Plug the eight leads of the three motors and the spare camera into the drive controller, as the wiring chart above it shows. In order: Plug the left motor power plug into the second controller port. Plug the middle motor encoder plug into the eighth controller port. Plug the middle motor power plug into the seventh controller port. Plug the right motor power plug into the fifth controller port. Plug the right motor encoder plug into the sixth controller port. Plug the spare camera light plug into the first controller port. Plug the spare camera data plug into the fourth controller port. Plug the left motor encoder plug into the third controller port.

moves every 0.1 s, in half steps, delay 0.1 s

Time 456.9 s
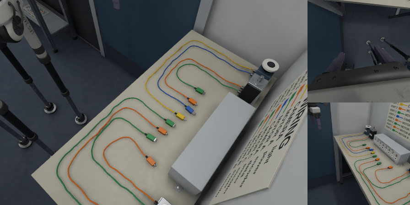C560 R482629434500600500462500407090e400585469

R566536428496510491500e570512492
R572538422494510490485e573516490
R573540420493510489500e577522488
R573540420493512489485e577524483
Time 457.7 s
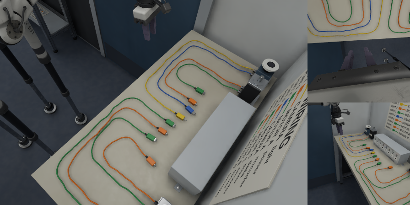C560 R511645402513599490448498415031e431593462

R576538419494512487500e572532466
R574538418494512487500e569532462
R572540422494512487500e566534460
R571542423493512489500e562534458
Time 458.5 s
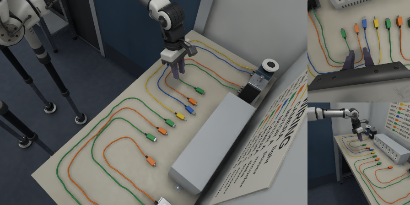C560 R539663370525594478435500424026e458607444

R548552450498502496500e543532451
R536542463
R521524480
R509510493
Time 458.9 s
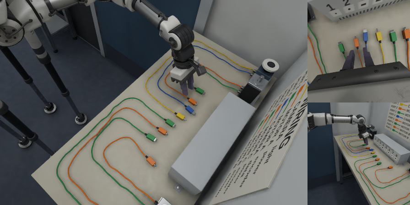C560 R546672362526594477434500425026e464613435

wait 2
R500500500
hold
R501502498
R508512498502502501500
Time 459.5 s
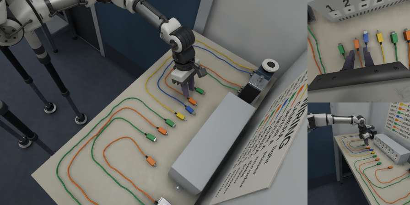C560 R547672362526594477434500425026e464613435

R514526496
R520542493502504501500
R524550491500504500500
R520544491
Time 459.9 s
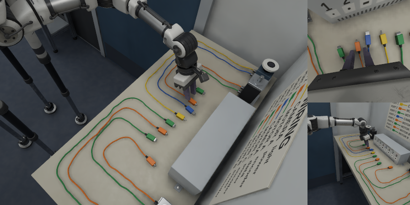C560 R551679360525594477432500426026e467618431

R511534493500502500474e508516486
R505520496e505504491
R504512498
hold
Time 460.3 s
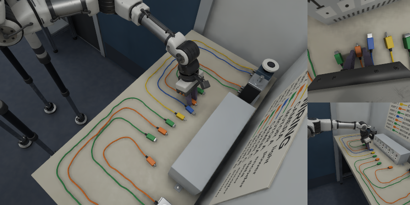C560 R552684359525594477432500427016e468620429

hold
hold
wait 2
R500486500
R501468498
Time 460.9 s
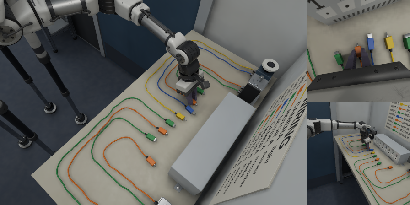C560 R552684359524594477432500427016e468619429

R511452490500496500500
R519450479500494500500
R533466464500494500500
R543484456500494500500e527486439
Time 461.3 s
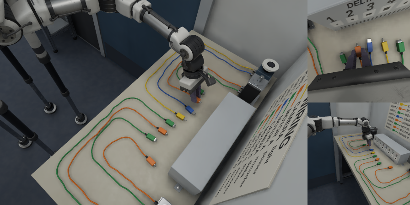C560 R556675355525594478434500425016e471616424

R540496456e524494440
R532496466
R518498481
hold
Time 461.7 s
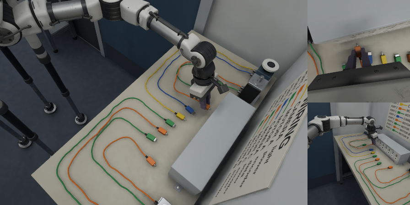C560 R563674348525594479435500424016e475615414

hold
hold
R507498497
R515498490
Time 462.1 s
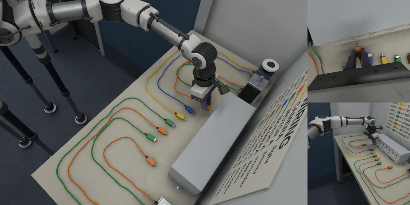C560 R563674348526594478435500424016e475616413

R518500485
R517502482
R515500486
R517502487
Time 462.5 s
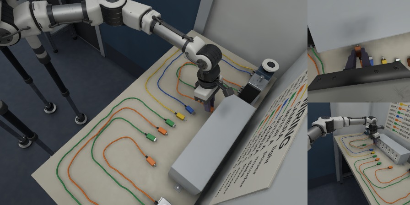C560 R566674346524595479435500424016e476616408

R516502489
R512502491
R501502498
R497502501
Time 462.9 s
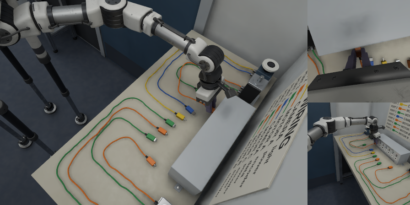C560 R567674345525594479435500424016e477616407

R496500502
hold
hold
R497500501502500501510
hold
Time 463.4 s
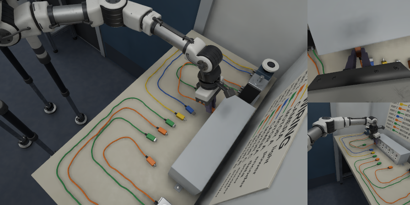C560 R567674345526594479436501424016e476616408

hold
hold
hold
R499500502
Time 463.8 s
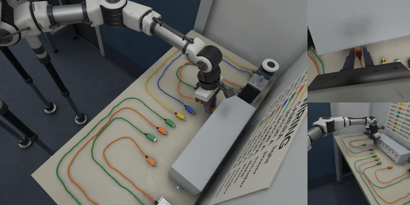C560 R566674345526594479435501424026e476616408

R499498502
R494484506
R486470508
R471468502e490476529
R452476490500498500500e489476535
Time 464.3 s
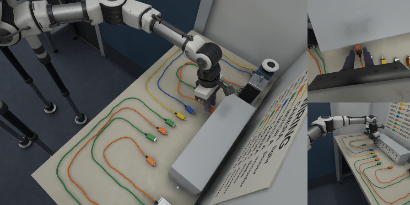C560 R563669346526594479436501424026e475614412

R433490476499496502500e482478543
R414500465499494502500e483480541
R405504460500492500500e483478536
R404504457500492500500
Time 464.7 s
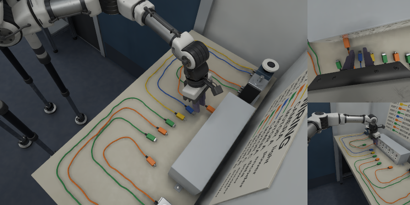C560 R547668340527594480439501421026e472609420

R403506459499492502500
R403506459499492502500
R402504458500492500500e494480506
R403504456502492501500e498474496
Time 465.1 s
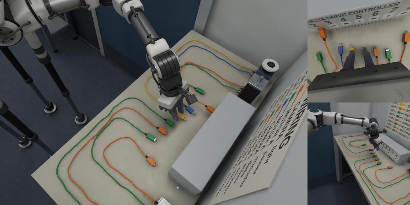C560 R530669333528594481443500418026e470606424

R404506457501494503500e501480491
R411506461499494502500e503486488
R428504469
R449502479
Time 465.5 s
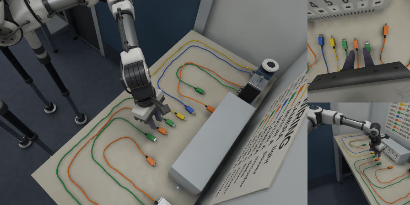C560 R509670325529594483448501415026e470602422

R474502489
R491500495
hold
hold
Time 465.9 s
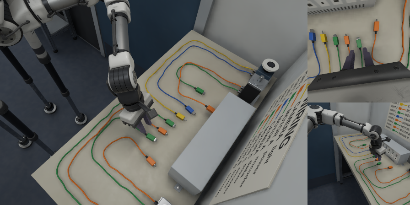C560 R506670323529594482447500415026e470602421

R505514496
R510530492
R517548487500502500500
R520554486500504500500
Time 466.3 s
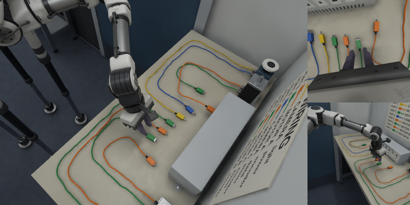C560 R508676322529594482447500415026e472606419

R516550489e510526483
R511538493500500500474e506516490
R506522494e504510493
R504512498
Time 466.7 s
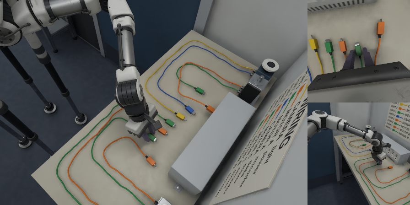C560 R510684320528594482446500416026e473610416

hold
hold
hold
hold
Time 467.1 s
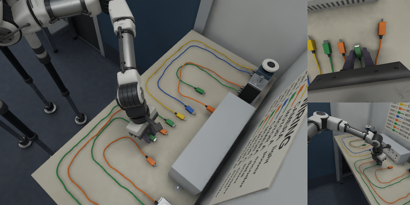C560 R510684320528594482446500416020e474610416

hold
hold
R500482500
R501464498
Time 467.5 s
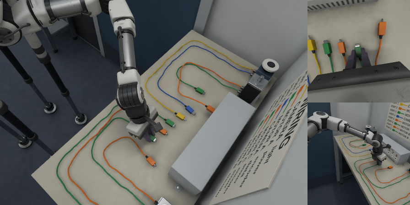C560 R510684320528594482446500416016e473610416

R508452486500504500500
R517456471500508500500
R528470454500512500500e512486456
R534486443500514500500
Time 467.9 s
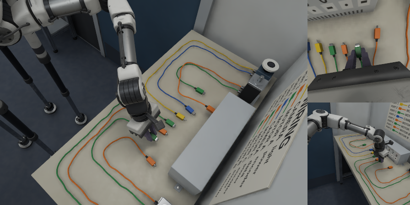C560 R513675316528594481443500418017e474607412

R538496439500514500500
R538498439500512500500
R533498448
R524498459
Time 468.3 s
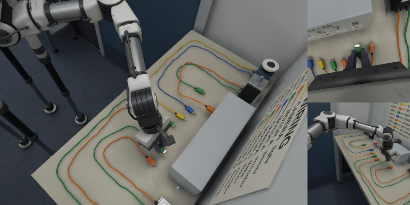C560 R520674303525594479436500423016e478609400

R513500478
R505500491498502499500
hold
hold
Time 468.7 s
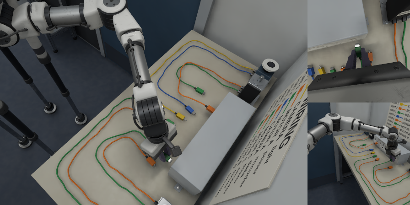C560 R523674299525594478435500424016e478610397

R501498503506500506500
R502498504512500514500
R502496501515500518500e503490460
R503496499515500518500
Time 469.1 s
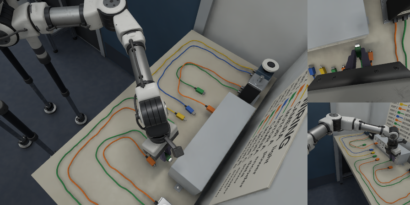C560 R523674300519597483435500424016e478609392

R508496495510500511500
R513500489
R518500485
R519500483
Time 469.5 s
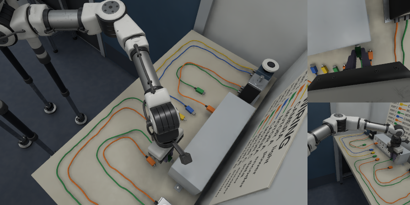C560 R525673298513599489435500424016e479610386

R517498487
R515500486
R514500488
hold
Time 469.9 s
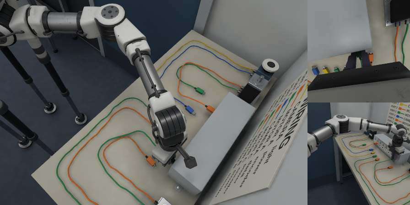C560 R527673297512599490435500424016e479610382

R502500497
R497500501
hold
R497498501
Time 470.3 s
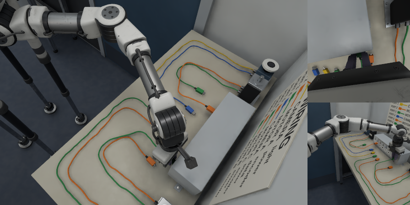C560 R527674297514598489435501424016e479610384

hold
hold
R497498501500500500510
hold
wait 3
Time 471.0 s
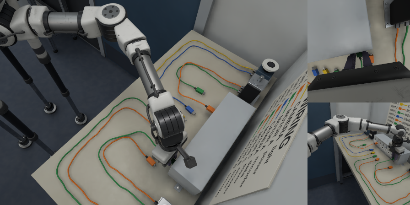C560 R527673297514598489435500424026e479610384

hold
R499492502
R495476504
R482468508498502499500e497476521
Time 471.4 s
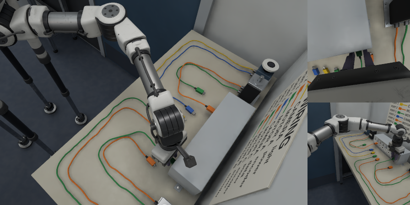C560 R526670297514598489435500424026e479609385

R466476510494504494500e496476542
R447492515490508489500e495484564
R427504517486512485500e492494581
R424510515486512485500e489494573
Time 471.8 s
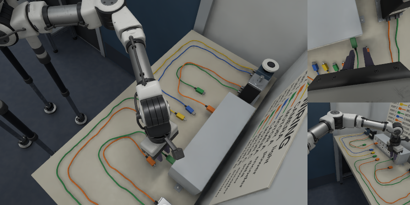C560 R516669300520596482431500427026e478605397

R437510512490508489500
R463508508496504495500
R485504502498502499500
hold
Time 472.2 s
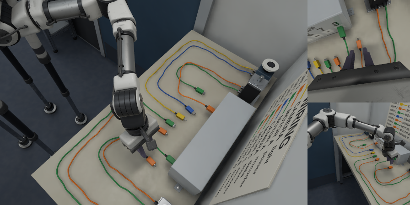C560 R507670302524594476429501430026e476605404

hold
hold
R503514495
R508530491
R513548487
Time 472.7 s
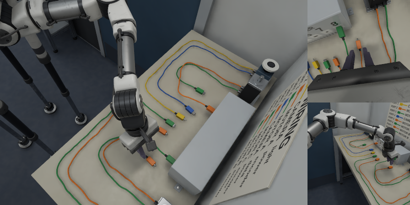C560 R508673301524594476428500430026e477607403

R515556486e507528481
R512552488e506526482
R508538491500500500474e504516486
R506522494e502514492
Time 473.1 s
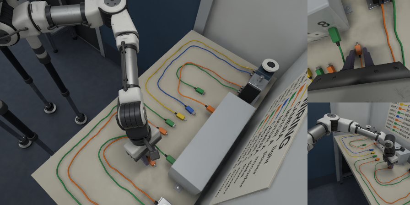C560 R510683298523594476428500430026e478612399

R504510498e501506494
hold
hold
hold
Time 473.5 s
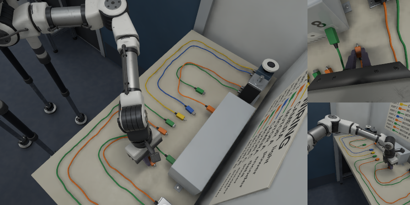C560 R511684298524594476428500430016e478613399

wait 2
R500482500
R500460500
R502434501500498500500
R507424504500496500500e495460504
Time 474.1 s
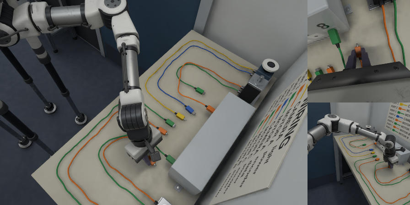C560 R511679298524594476428500430016e478610399

R525440520500492500500e494464510
R548470537500490500500
R569498548500488500500
R577514546500490500500
